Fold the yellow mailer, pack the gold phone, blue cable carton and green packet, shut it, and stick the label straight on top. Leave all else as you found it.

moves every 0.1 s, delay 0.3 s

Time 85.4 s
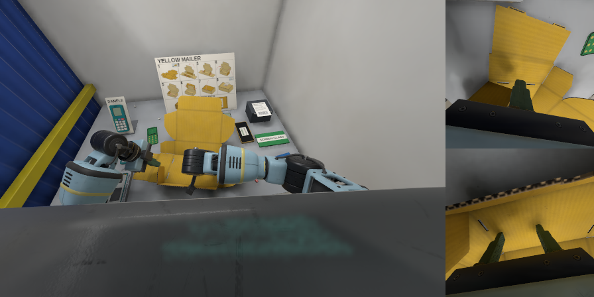C553 R484646329504592538400500510066e558595297 L433636333529593522504476597000e398613250

L484494538489485488500
L485496536488485487500
L488501532488484486500
L492506529488484486500
L497511525487484485500
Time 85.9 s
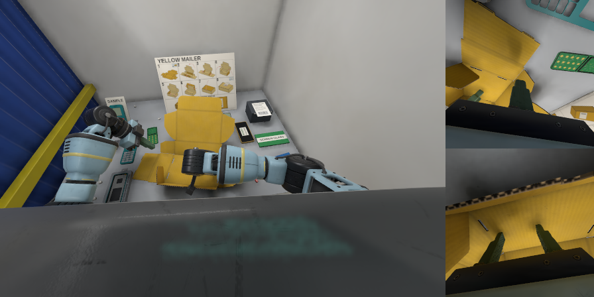C553 R484646329504592538400500510066e558595297 L425631353545589512477498597000e402605270

L502514521488484485500
L505516515490487488500
L507515509493491492500
L504509505496495496500
hold
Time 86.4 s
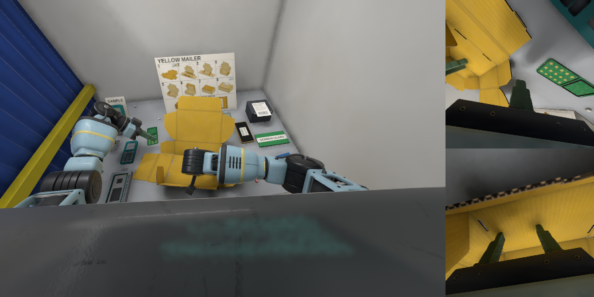C553 R484646329504592538400500510066e558595297 L424635366565575508455530584000e407593286

L499501502500499500500
hold
L501502500
L510507498
L518512494
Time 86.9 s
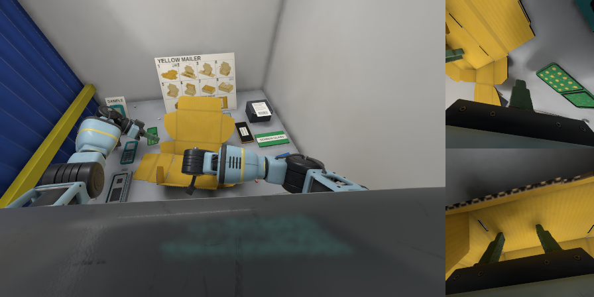C553 R484646329504592538400500510066e558595297 L425638368569572509451537579000e409589290

L513510484500501500500e505529480
L504504476e500532472
L498502472e496528470
L498501472
L501500473
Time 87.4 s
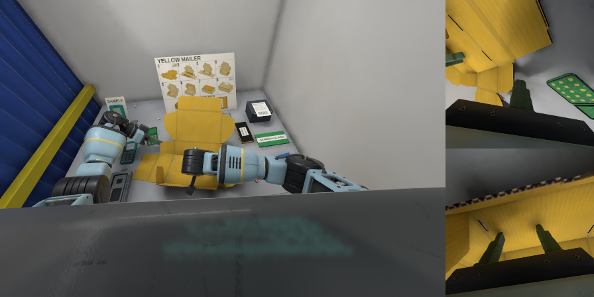C553 R484646329504592538400500510066e558595297 L430641362569572509451537579000e411597284

L506499474
L511498477
L516498480e500513478
L522498484e499510481
L525498489
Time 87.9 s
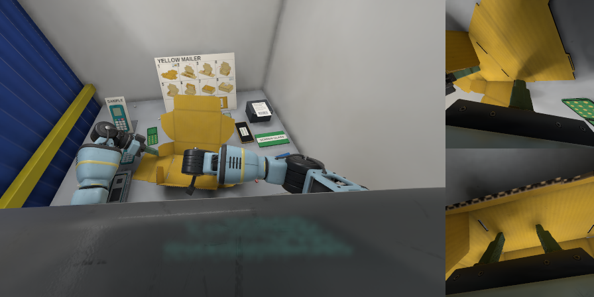C553 R484646329504592538400500510066e558595297 L432640347569572509451537579000e409610269

L526499495
L526500501
L523502506
L520502509
L511502506
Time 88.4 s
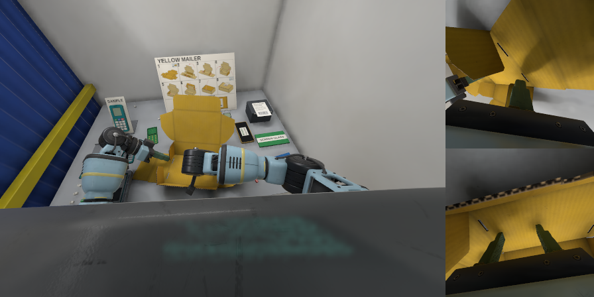C553 R484646329504592538400500510066e558595297 L444639341569572509451537579000e411615261

hold
L500501501
hold
L497500500
L484497494
L468491489
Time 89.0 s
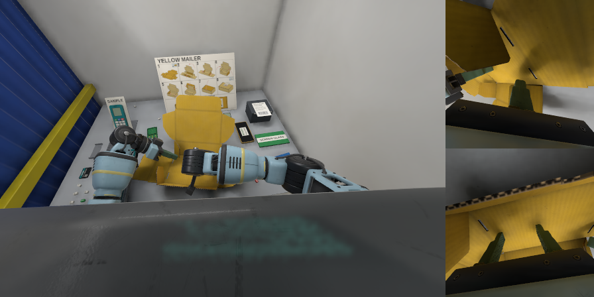C553 R484646329504592538400500510066e558595297 L451640343569572509452537579000e415616263

L455483487e468492489
L452478489501501500510e459485490
L467484496506507503508e469484496
L485494503511514507509
L493500506514518509500
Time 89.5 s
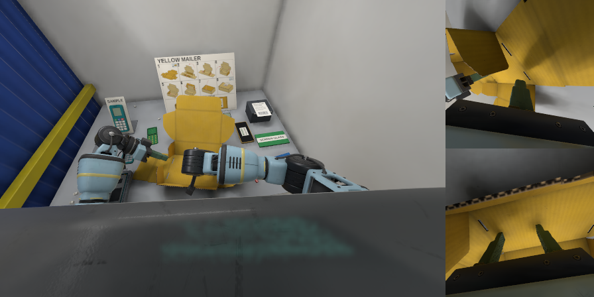C553 R484646329504592538400500510066e558595297 L439635339569572509452537579000e407614259

L493501507516520509510
L493500507516522509500
L492501506514522510509
L492501506514522510500
L492501506513523509509
